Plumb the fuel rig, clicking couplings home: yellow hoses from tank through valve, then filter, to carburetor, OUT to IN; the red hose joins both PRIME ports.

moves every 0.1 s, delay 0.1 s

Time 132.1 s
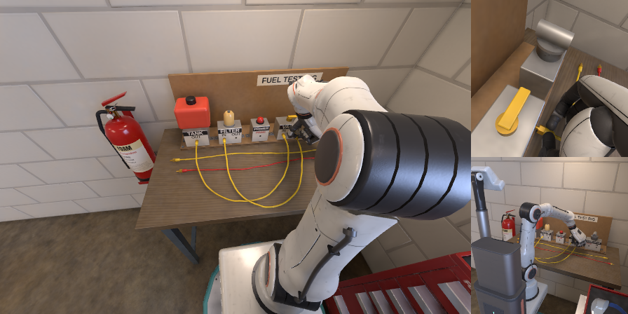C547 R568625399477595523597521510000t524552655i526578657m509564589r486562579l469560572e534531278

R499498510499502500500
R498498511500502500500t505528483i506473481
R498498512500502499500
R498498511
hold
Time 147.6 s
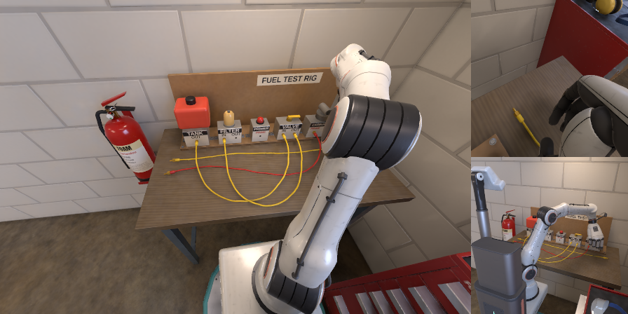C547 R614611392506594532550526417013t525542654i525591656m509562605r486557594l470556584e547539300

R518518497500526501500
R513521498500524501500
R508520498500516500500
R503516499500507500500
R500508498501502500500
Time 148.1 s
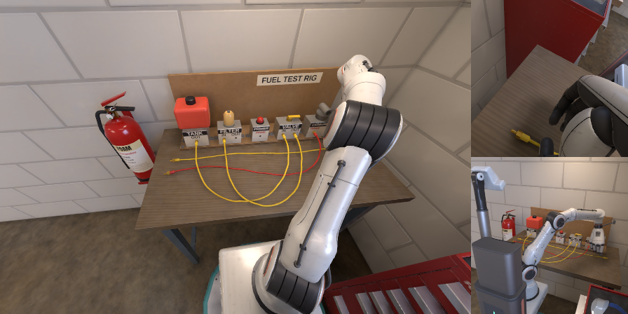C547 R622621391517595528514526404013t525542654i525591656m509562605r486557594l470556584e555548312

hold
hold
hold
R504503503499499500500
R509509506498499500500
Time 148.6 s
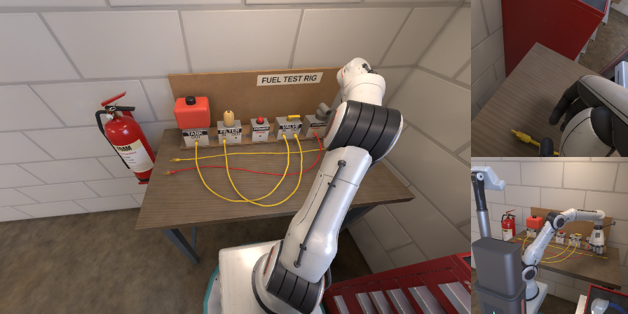C547 R622623391517594528513526404013t525542654i525591656m509562605r486557594l470556584e555548312

R512515508498499500500
R512517508498499499500
R510518507
R508519506499499499500
R505514504
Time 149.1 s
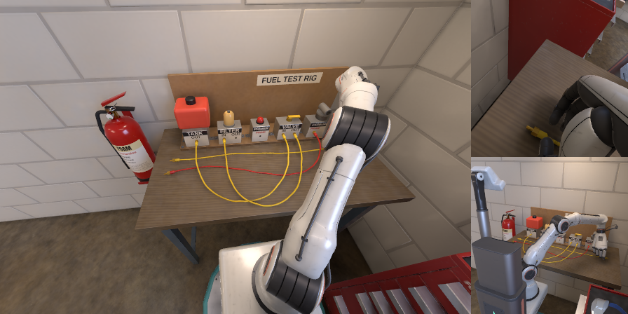C547 R628632395517595525514522404013t525542654i525591656m509562605r486557594l470556584e560555319

R501507501
R500501499501500500500
Ri500500501
hold
hold
R499500500t500505500i501496500
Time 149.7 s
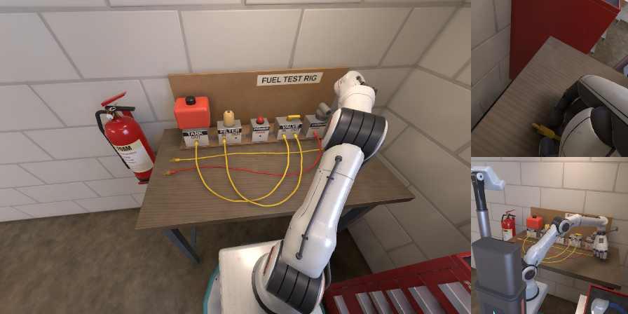C547 R629635396517595524515522404012t525542654i525590656m509562605r486557594l470556584e561557321

R498501500501500500500
Ri500495500
R499501499t500502501i500496501
Rt500502501i500496501
Rt500503500i501496501
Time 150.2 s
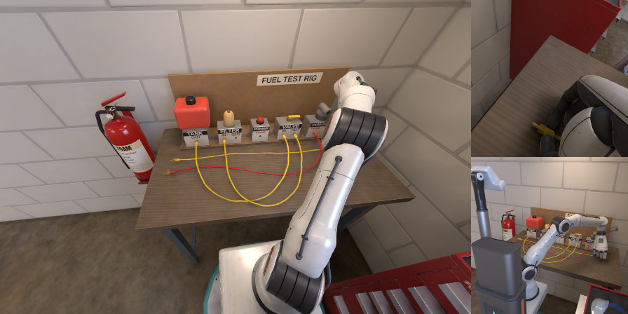C547 R629636396517595525515523404004t525548655i526584656m509562605r486557594l470556584e561556321

R499501500t500504499i501495500
Rt500504499i500495500
Rt500504500i500495500
Rt500502498i500497498
Rm499500498r500500498l500500499
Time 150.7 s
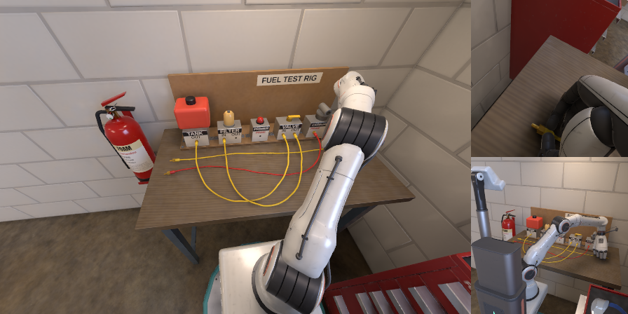C547 R629636396517595525515523404000t524551655i526578657m509562605r486557594l470556584e561556321

Rt501504498i501496498r500500497l500500498
Rm500500497l500500498
Rt501505499i501495499r500501498l501500498
Rt500506498i500495498m500500498r500501498
R500501499
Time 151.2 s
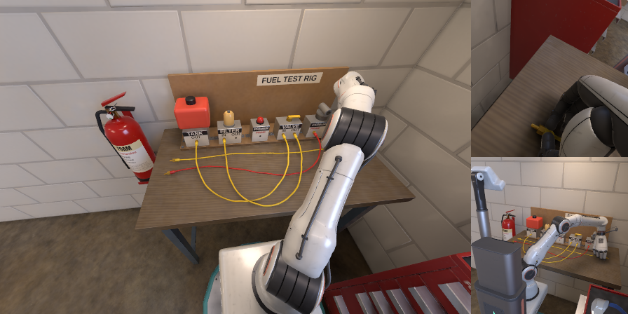C547 R629636396517595525515523404000t525551655i526578657m509562602r486558590l470556582e561556321

Rt501507497i501494496m500500498r500500498l500500499
hold
Rt501508496i502493496l500501499
hold
Rt501510496i502492496m500500499r500501499l501500499
hold
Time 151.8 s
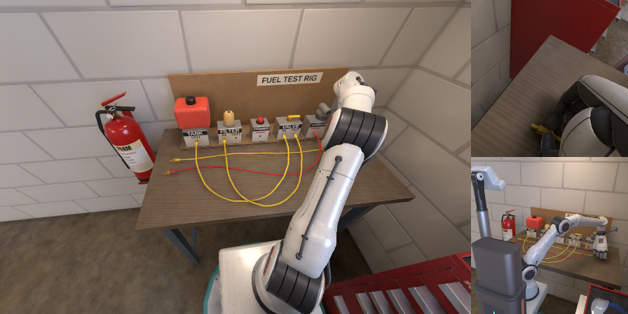C547 R629636396517595525514523404000t525551654i527578656m509562600r486558588l470557580e561556320

R500500499501499500500t501511496i501490495m500500498r500500499l500500499
R500496496501496498500
R500490493502492496500
R499484491503485494500t501512494i502488493m500500499r499501499l501500499
R499480489504480493500t501513494r499501498
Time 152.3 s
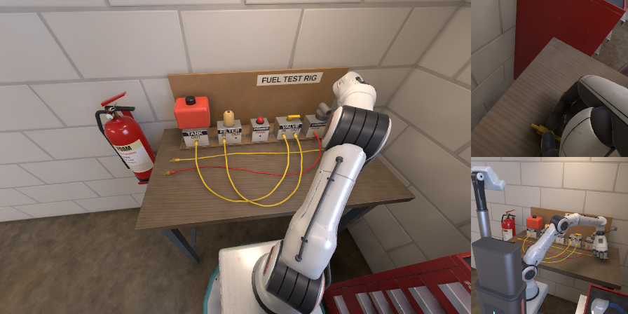C547 R629635395518594527521523405000t525552655i526578657m509562598r486558587l469557579e558553317

R497480488504478493500i502487492m500500499
R497480488503477494500t501514493
R496481488503477496500t502514493i503486492m500500499l500501499
R494481489503477497500
R491482490502477497500t502515492i503485491r500500499
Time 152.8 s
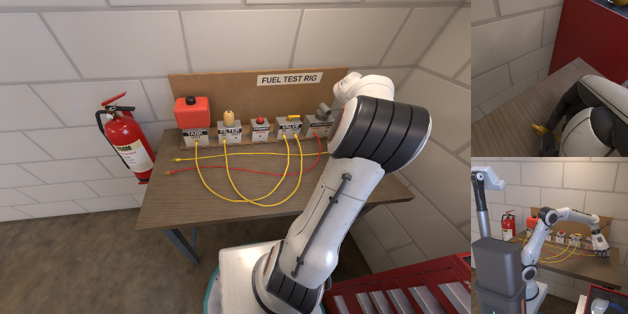C547 R628625390514590541560525424000t524552655i526578657m509562596r486559586l470557578e548538297

R488485492501477498500
R484489494501476499500t502517491i503484490m500500499l501500499
R483493496501477499500
R482498500500477499500
R482502504500477499500t503518490i496483489m500500499r500501499
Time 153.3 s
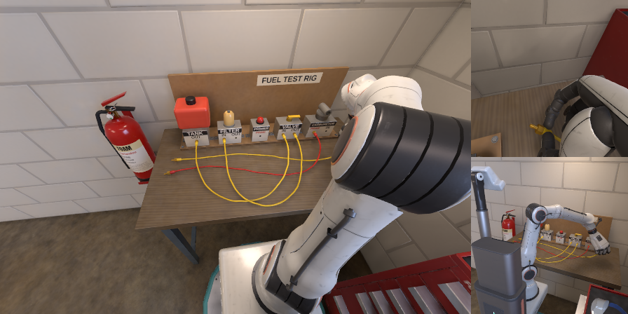C547 R621618387499589546586524455000t525552655i532577657m509562595r486559585l469558577e540532280

R484506508500477499500t505519490
R488508511500476499500t506519489i497482488r500501499l500500499
R492510514500476499500
R494511514500478499500t505521488i503480487m500501499r500500499
R496511513500485499500
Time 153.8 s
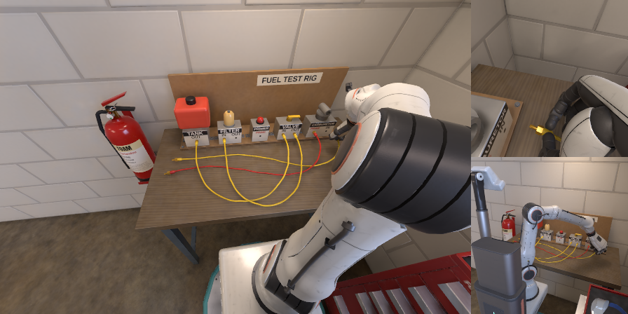C547 R612622392480590540598521501000t524552655i528578657m509562594r486560584l469558576e539532277

R498509511500492500500
R499505506500497500500t505522487i503479486m500500499r500501499l501501499
Rt505523487
Rt505524486i504478485m500500498r499501498
Rl500500499
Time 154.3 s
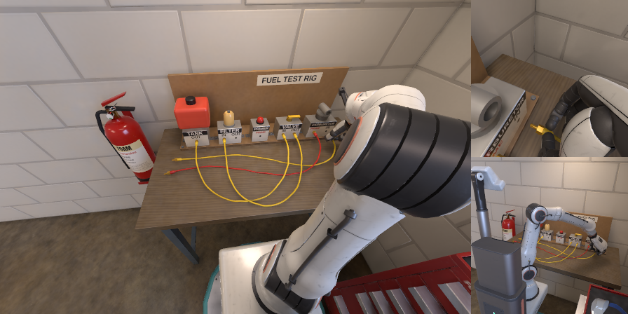C547 R610626396475590535597520516000t524552655i526578657m509563593r486560583l469558575e542532280

R500499500t505525485
R499497503497500500500i505477485r500500499
R498495507493500499500
R497495510491500499500t505526484i505476484
R497496510490500499500
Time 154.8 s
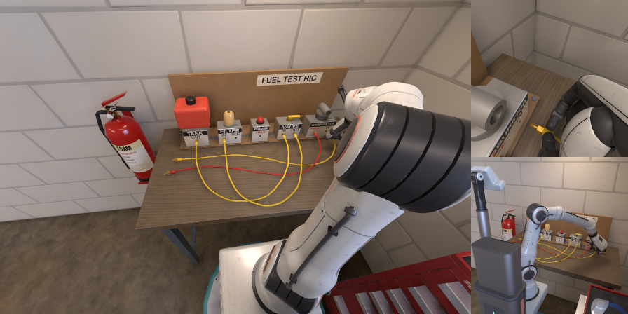C547 R610625398476592531597520515000t524552655i526578657m509563591r486560581l469558574e542533282

R498497509492500499500t505528483i505476483m500500499
R499498507494500499500
R499499505i505475482r500501499l500501499
R499500504t506529482i506474482m500501499
R499501502t505528483i505475483r500501498
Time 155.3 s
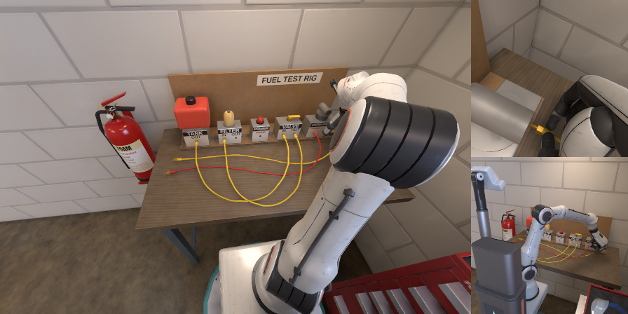C547 R609624401477595519597521512000t524552655i526578657m509563590r486560581l469559574e545535290

R500500501t505524486i505479486m500501497r500501497l500501498
R500500501t504520489i504483489m500501496r500501497l500501497
R501501502t504516491i503486492m500501497
R500500503m499500500l501500500
R499498504t504519489i503484490m500499502r499500501
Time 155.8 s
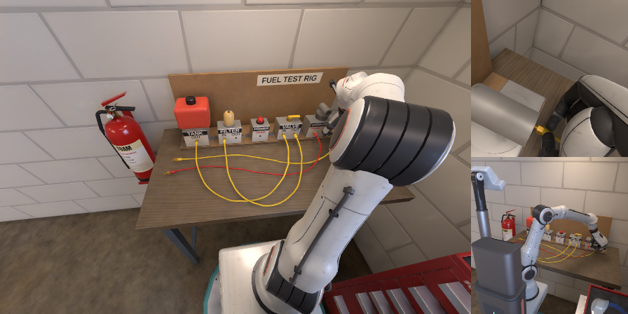C547 R609625402477595520597521512000t524552655i526577657m509565587r486562578l468560571e546536291

Rt504522488i503481488l501499502
Rt505524486i502477485
Rt504526484i500474481m500500501
R499499500
Rt506522488i504478486m500501498r500501498l500501499
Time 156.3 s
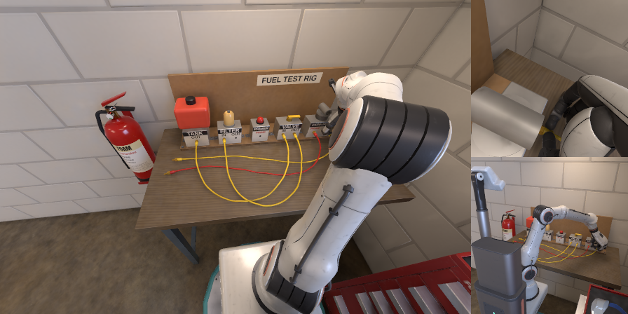C547 R609625404477595520597521512000t524553655i527578658m509564588r485561579l468560572e546536292

Rt505517490i503482488m500501497r500502497l500501498
R499499502501502500500t505516491i503483490m500500498r500501499
R498499505501503501500t505519489i503481487m500499501l501499501
R497499507500503500500t506522488i504478486r500499501
R498499509500502500500t506525486i505476484m500500502r500499501
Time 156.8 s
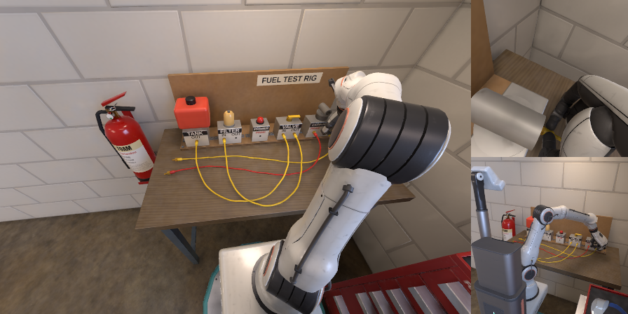C547 R609624405477595521597521510000t523553655i526578657m509564587r485562577l468560570e546536293

R497498511500502500500t507527484i505474481
R497498511500502500500t506528483i506472480
R498499510
hold
hold
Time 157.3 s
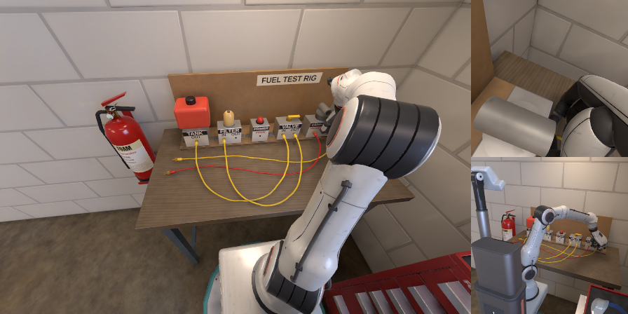C547 R608625407478595521598521506000t521553654i526579658m509564588r486561579l468560571e546537295

R499498501
R500499497
hold
R500499498
Rt507526484i506473480
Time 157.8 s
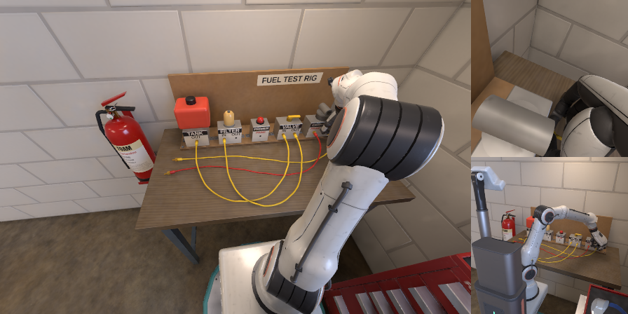C547 R608625406478595522598521506000t522553654i526578658m509564588r486561579l468560571e546537294

Rt506522487i505477484m500500499r500501499l501501499
Rt504516492i503483490m500501498r500501498l500501499
Rt501506498i501494497m500500499r500500499
R500498500t499500500i499500500m500500501r500499501l500499501
R499498501t499499500i498501500
Rt500498500i499502500
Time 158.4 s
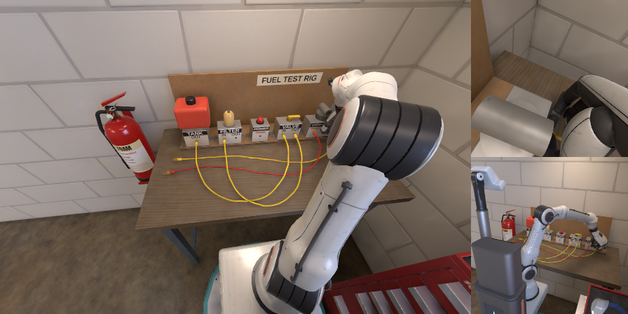C547 R609625406478595521598521506000t522553655i527579658m509565587r486561578l468560571e546537294

R499497500t500497499i499503499
R499494498t500494500i499507499m500499503r500499502l501499502
R495488492t501490500i499511499m500499508r500496505l502496504
R489483485t502493500i499508499m500499508r500497509l501498505
R473478480501498499500t502497500m500500508r500499505l500500506
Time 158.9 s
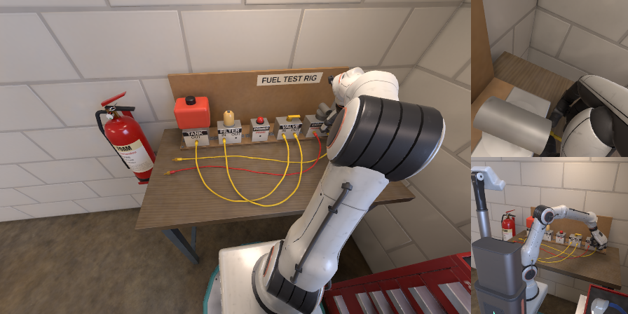C547 R608622405478595521598521506008t522546655i525587657m509564592r486559581l469557574e545536293

R458476477502496499500m499499507r500500503l501499507
R449479477503496500500m499499507r500500503
R445485479503496500500i500499500m500499505l501499504
R443490481503495500500r500500503
R443492482502495500500r500500503l501500502
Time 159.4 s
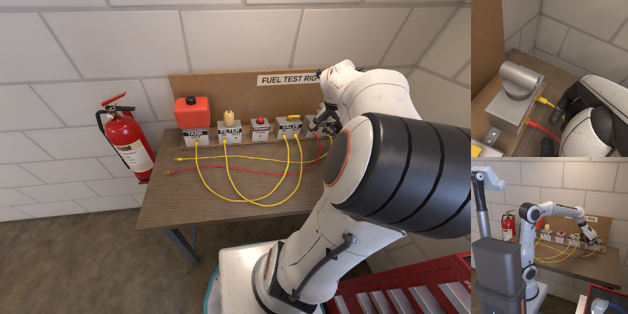C547 R589612395478595525597519512013t524543655i524592657m509562603r486557589l469555582e534531272

R442494483502495501500r500500503
R442496484502495501500r500500503
R442497484502495501500
R442497484503495501500
R441498485503495501500
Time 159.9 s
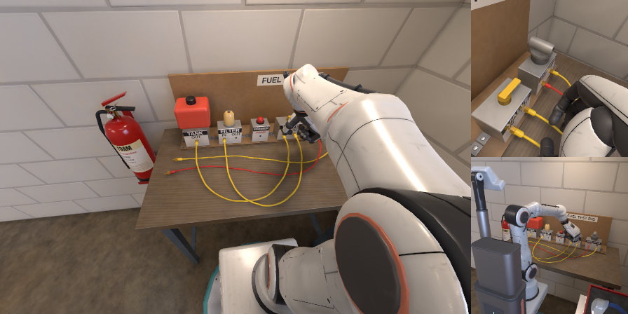C547 R555609385478593529596516522012t524543655i525591657m509562605r486557594l470555585e531531252

R440500485502495501500
R441501487502495501500
R440501487503494501500
R442501487502494501500
R441501486502495501500
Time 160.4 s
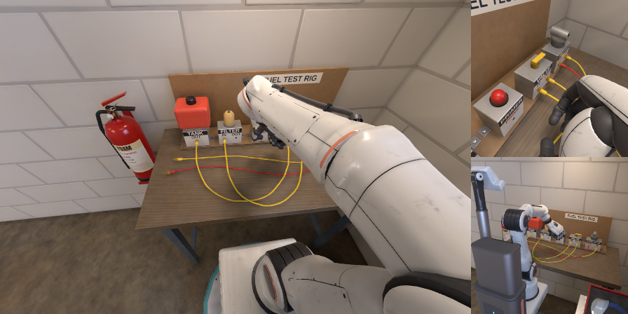C547 R523608377476592533594513530012t524543655i525591657m509562605r486557594l470555585e539533244

R440502487502495501500
R440503487503495501500
R441503487503495501500
R442503487502494501500
R441503488502494501500
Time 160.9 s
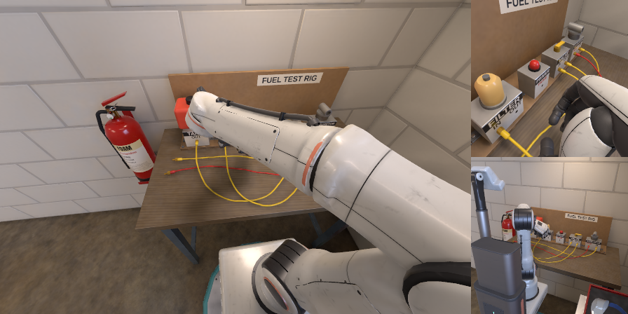C547 R494609370475590536592510537012t524543655i525591657m509562605r486557594l470555585e544532251

R440504489502494501500
R440505489503495501500
R442506489503495501500
R442507489502494501500
R441509490502494500500
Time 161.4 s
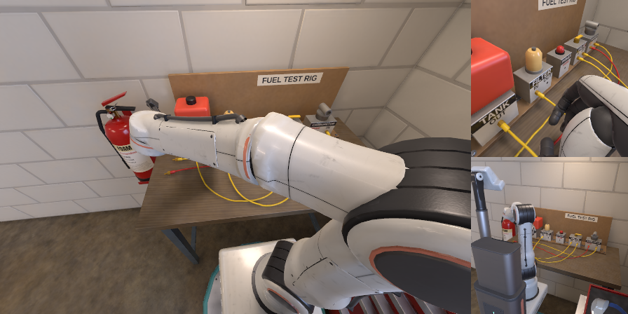C547 R462611363473588539589507546012t524543655i525591657m509562605r486557594l470555585e534531264

R442513493502495501500
R446517495502496501500
R463517499
R480515502
R493508503
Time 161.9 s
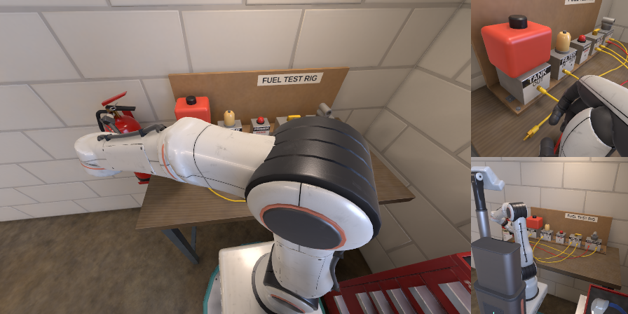C547 R431619359471587540585504552012t524543655i525591657m509562605r486557594l470555585e514533273

hold
hold
hold
R501500500
hold
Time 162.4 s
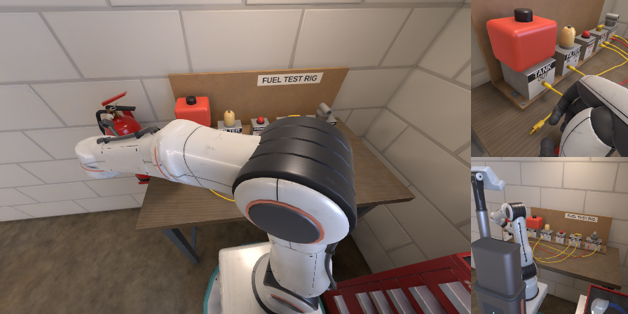C547 R429621359470586540585505553012t524543655i525591657m509562605r486557594l470555585e512533274

R502500501
R503500501
hold
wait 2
R499503507
R498508515
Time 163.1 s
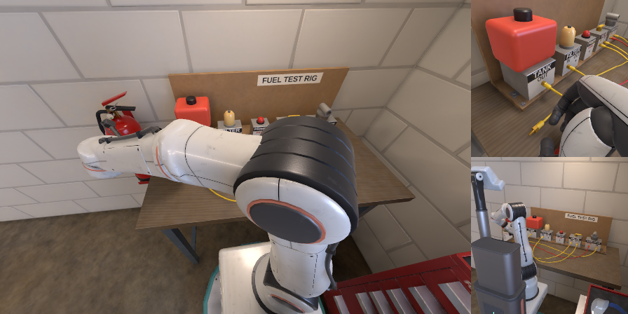C547 R429621360470586540585505553012t524543655i525591657m509562605r486557594l470555585e513533274

R498513521
R499515522
R499519521501500501500
R499519517
R499515511
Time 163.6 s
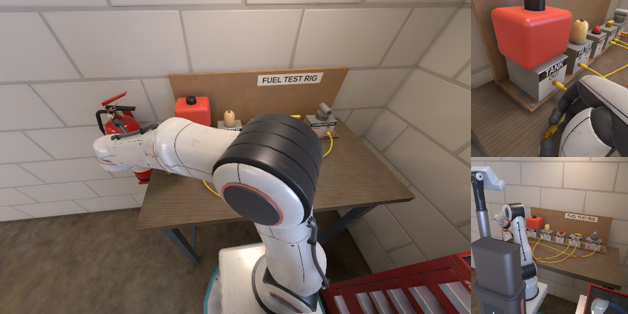C547 R428629370470586540585505553012t524543655i525591657m509562605r486557594l470555585e506535279

R500509504
R502504498
R502502494
R502501492
R502500491
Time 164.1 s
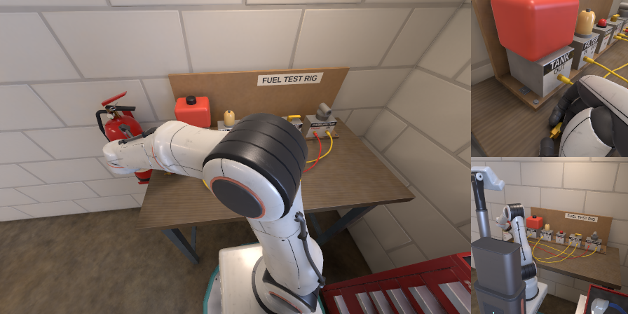C547 R428634372469586541585505553012t524543655i525591657m509562605r486557594l470555585e504537280

R503500487
R504500484
R505500486
R504498490
R502488495
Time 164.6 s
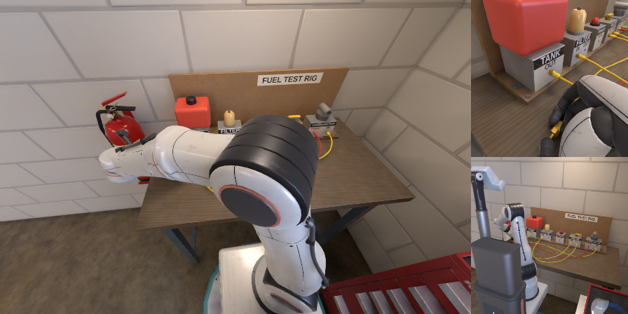C547 R429635366469586541585505553012t524543655i525590657m509562605r486557594l470555585e506535278

R501477500499499500500
R502475502495493499500
R503479503490486498500
R504482504487481498500
R504481505485478498500
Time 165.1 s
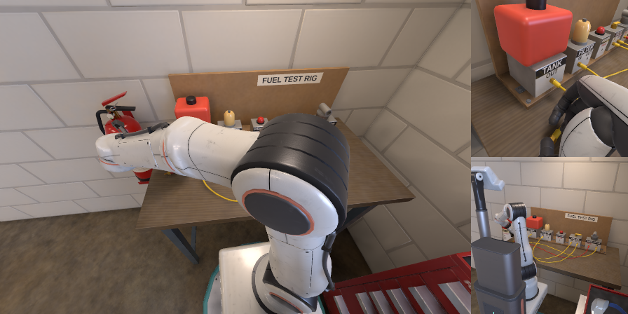C547 R430626365467589531579508561012t524543655i525591657m509562605r486557594l470555585e513533275

R506482504485478497500
R509483505485478497500
R511486506485477497500
R513490505487477498500
R515495504496477500500
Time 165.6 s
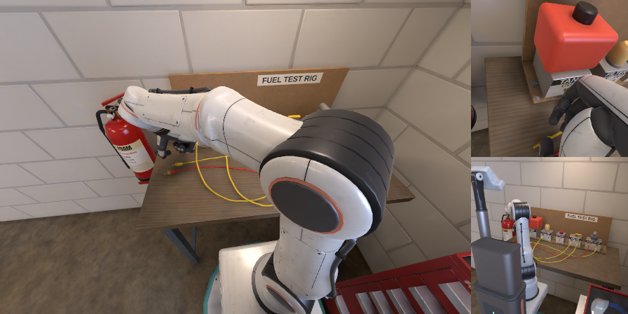C547 R432618365467594495553523582012t524543655i525591657m509562605r486557594l470555585e520532276

R517498502505476502500
R518501500509476504500
R517506500511476505500
R514511500511476505500
R511513499510477505500
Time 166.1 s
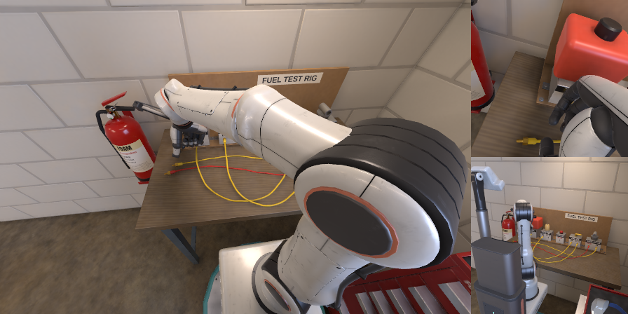C547 R441617366472594482507521598012t524543655i525591657m509562605r486557594l470555585e529531269

R507513499508484504500
R504511499505491503500
R502506499
hold
R501500499501500500500
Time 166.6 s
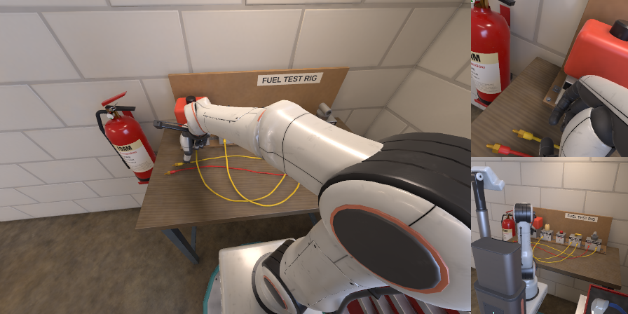C547 R444623367471595485480509598012t524543655i525591657m509562605r486557594l470555585e532530265

hold
hold
hold
hold
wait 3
R492505498502500501500
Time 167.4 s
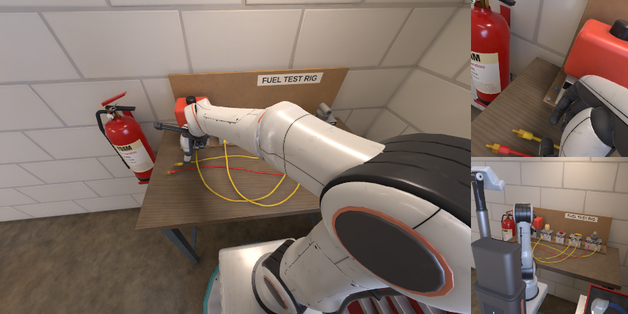C547 R444623367471595486480508598012t524543655i525591657m509562605r486557594l470555585e533530265

R484512496503499501500
R482521495504499501500
R484525496504499501500
R489520497
R495512499
